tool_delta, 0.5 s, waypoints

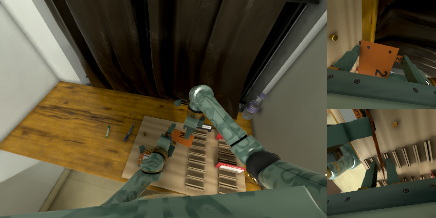R 111 598 303, -13 95 -28, 40 31 87, 20. L 37 621 317, 39 34 85, 14 -94 31, 90. Base. Camera 1541, 0 80 60, 100 0 0

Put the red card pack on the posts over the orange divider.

R416505502490499493500 L522466482540504495497
